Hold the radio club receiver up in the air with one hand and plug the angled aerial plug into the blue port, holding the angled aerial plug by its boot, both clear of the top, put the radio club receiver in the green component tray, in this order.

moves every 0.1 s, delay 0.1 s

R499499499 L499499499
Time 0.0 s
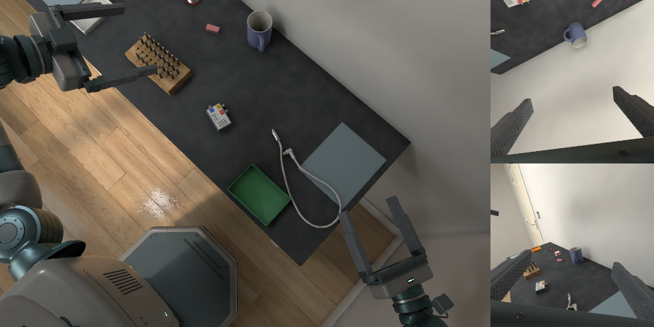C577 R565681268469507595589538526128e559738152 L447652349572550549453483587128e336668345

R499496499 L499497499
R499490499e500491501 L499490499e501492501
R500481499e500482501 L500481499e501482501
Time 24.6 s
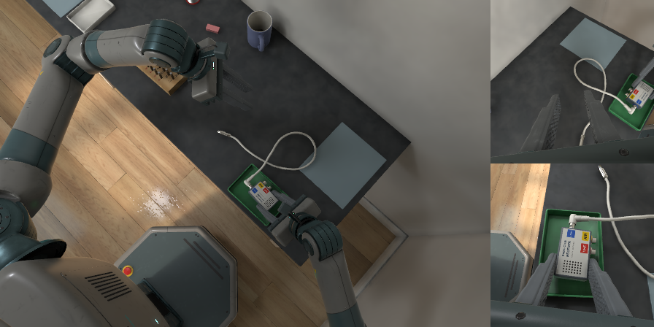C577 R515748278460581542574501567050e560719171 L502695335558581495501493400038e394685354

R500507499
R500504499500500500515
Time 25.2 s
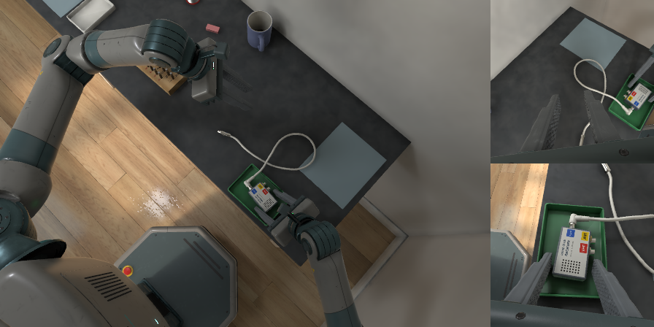C577 R515751278460582542574501567065e559720170 L502695335558581495501493400038e394685354

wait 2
R499492500
R499484499
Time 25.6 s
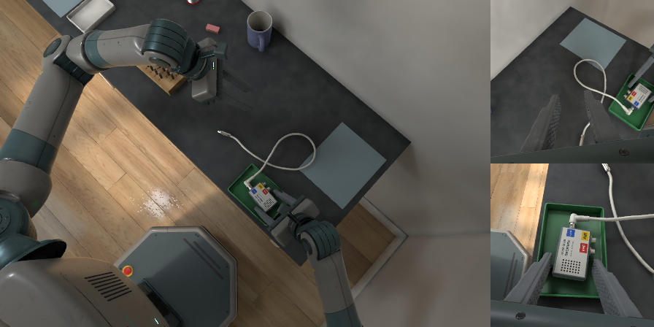C577 R515751278460582542574501567065e559720170 L502695335558581495501493400038e394685354

R500471499
R502460497
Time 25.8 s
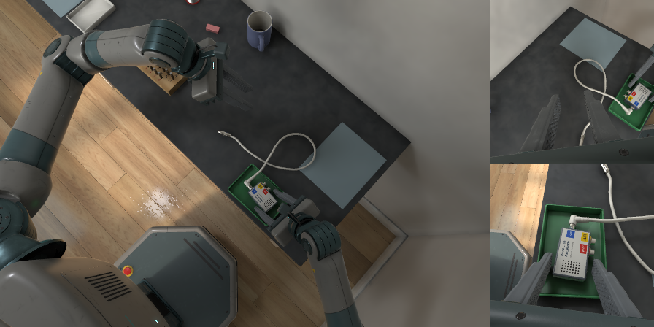C577 R515748278460581542574501567065e560719171 L502695335558582495501493400038e394685354

R506448493
R508442490
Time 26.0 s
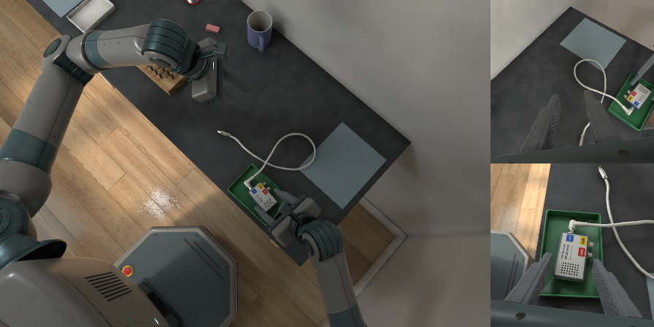C577 R516744278461582542574501567065e561717172 L502695335558581495501493400038e394685354

R509445489
R507454490
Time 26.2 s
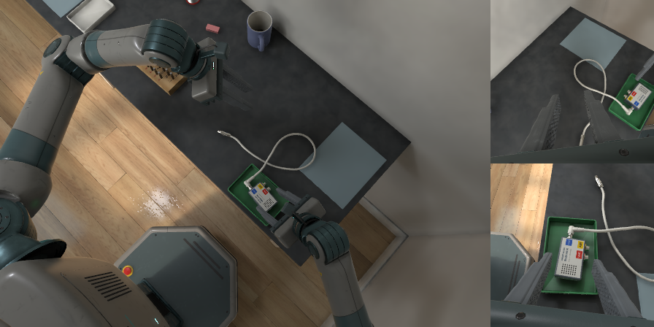C577 R517735277461582543574501567065e564713173 L502695335558581495501493400038e394685354

R504469493
hold
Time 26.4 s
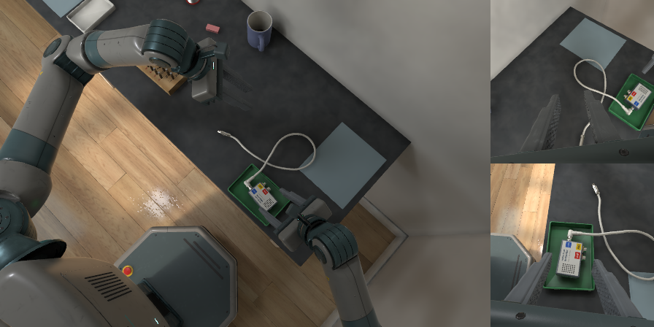C577 R518726275461582542574501567065e567708174 L502695335558581495501493400038e394685354

hold
hold
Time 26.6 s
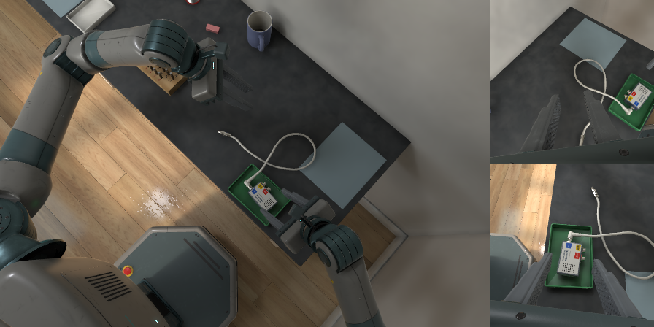C577 R519724274461582542574501567065e568707174 L502695335558581495501493400038e394685354

hold
hold
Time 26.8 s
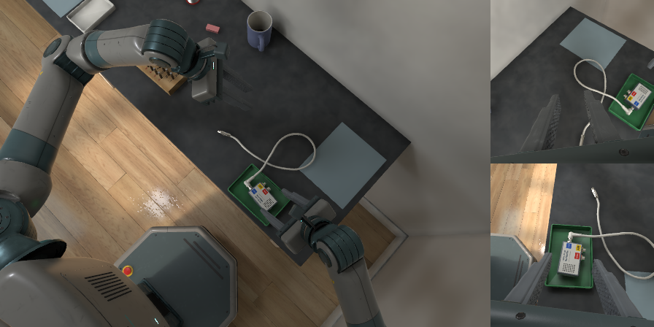C577 R519723274460582542574501567065e568707174 L502695335558581495501493400038e394685354

hold
hold
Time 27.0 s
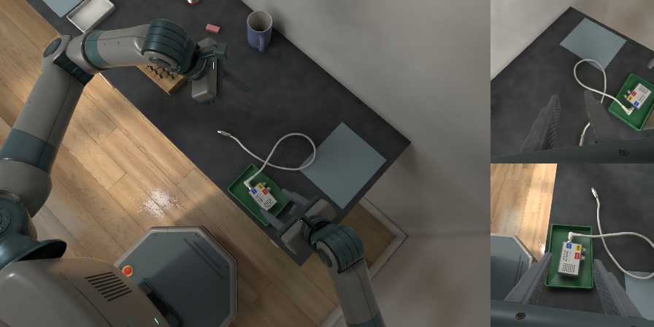C577 R519723274460582542574501567065e568707174 L502695335558582495501493400038e394685354

hold
hold
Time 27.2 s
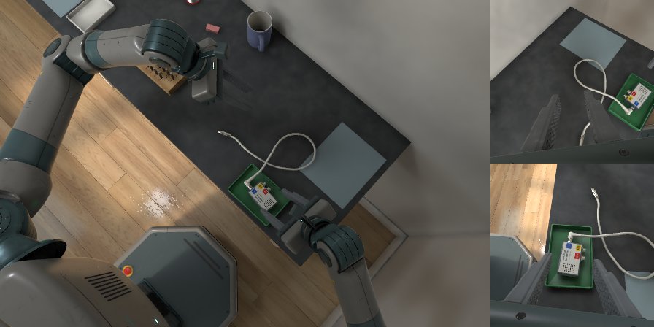C577 R519723274460582542574501567065e568707174 L502695335558581495501493400038e394685354

hold
hold
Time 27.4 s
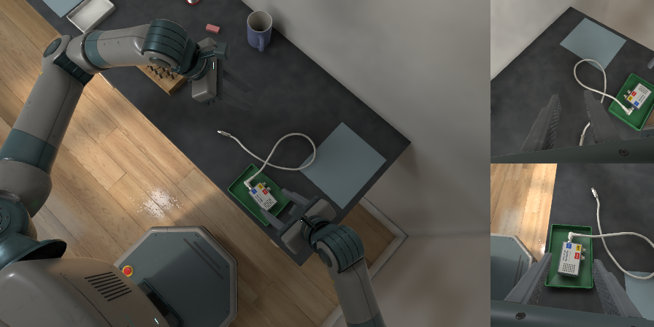C577 R519723274460582542574501567065e568707174 L502695335558581495501493400038e394685354

done
